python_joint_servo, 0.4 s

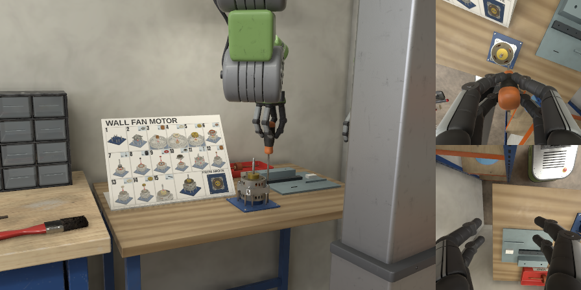R joints 46 -12 78 46 59 -147 -74, 380 -508 206, 0 1 -100, 5 100 1, 90, tips 18 -53 146, 18 53 147, -18 53 147, -18 -53 147. L joints -44 18 65 24 129 136 -87, 462 -168 234, 0 0 -100, 17 -99 0, 7, tips 19 12 145, 18 -11 146, -18 -10 145, -18 12 146. Torso joints 841. Base. Camera -458 600 423, 83 -52 -19, -53 -85 1
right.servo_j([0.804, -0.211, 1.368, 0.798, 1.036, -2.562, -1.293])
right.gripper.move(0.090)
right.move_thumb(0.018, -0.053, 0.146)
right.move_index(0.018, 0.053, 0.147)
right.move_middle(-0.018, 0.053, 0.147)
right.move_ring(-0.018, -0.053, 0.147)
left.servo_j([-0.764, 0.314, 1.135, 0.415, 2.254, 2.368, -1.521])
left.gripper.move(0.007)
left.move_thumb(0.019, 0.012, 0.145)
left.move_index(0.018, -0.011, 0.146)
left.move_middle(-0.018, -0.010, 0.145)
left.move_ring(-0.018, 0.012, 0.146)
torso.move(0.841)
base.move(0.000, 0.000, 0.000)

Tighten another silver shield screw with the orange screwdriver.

right.servo_j([0.804, -0.208, 1.366, 0.796, 1.036, -2.562, -1.293])
right.gripper.move(0.091)
right.move_thumb(0.019, -0.053, 0.146)
right.move_middle(-0.018, 0.054, 0.147)
right.move_ring(-0.018, -0.054, 0.147)
left.servo_j([-0.761, 0.320, 1.171, 0.340, 2.291, 2.321, -1.866])
left.gripper.move(0.000)
left.move_thumb(0.017, 0.002, 0.141)
left.move_index(0.023, 0.007, 0.137)
left.move_middle(-0.013, 0.006, 0.137)
left.move_ring(-0.013, -0.008, 0.136)
